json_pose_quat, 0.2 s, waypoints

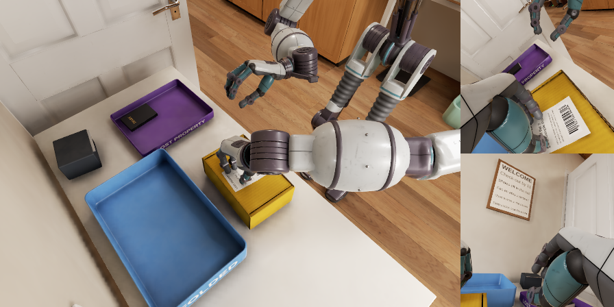R 612 -112 170, 84 -2 -54, 47 -49 74, 27, tips 21 35 153, 30 82 155, 6 82 154. L 764 61 106, 9 -1 -100, 5 100 -1, 31, tips 21 -32 154, 30 -83 155, 6 -83 154. Base. Camera 1051 423 834, -35 -47 -81, -77 63 -4
{"right": {"position": [0.612, -0.112, 0.170], "rotation": [0.247, 0.760, 0.440, 0.409], "gripper": 0.027, "thumb": [0.021, 0.035, 0.153], "index": [0.030, 0.082, 0.155], "middle": [0.006, 0.082, 0.154]}, "left": {"position": [0.764, 0.061, 0.106], "rotation": [0.044, 0.025, 0.999, -0.006], "gripper": 0.031, "thumb": [0.021, -0.032, 0.154], "index": [0.030, -0.083, 0.155], "middle": [0.006, -0.083, 0.154]}, "base": [0.000, 0.000, 0.000]}

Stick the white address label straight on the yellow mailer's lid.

{"right": {"position": [0.614, -0.111, 0.169], "rotation": [0.247, 0.761, 0.440, 0.409], "thumb": [0.022, 0.035, 0.153], "index": [0.030, 0.083, 0.155], "middle": [0.006, 0.083, 0.154]}, "left": {"position": [0.775, 0.063, 0.116], "rotation": [0.041, 0.023, 0.999, -0.003], "gripper": 0.032, "thumb": [0.021, -0.032, 0.153], "index": [0.029, -0.083, 0.154]}}
